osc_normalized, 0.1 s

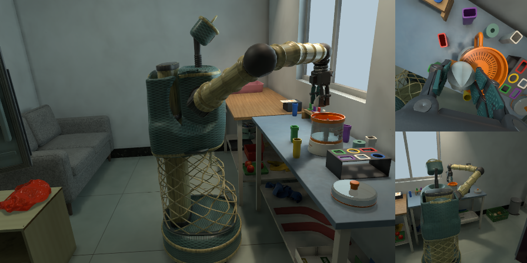R 653 -272 243, 5 2 -100, 26 -97 0, 54. Base. Camera 168 -1615 547, -9 95 -31, 100 7 -6

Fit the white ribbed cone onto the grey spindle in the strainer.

[-0.026, -0.121, -0.006, 0.000, -0.007, -0.022, 0.22, 0.000, 0.000, 0.000]
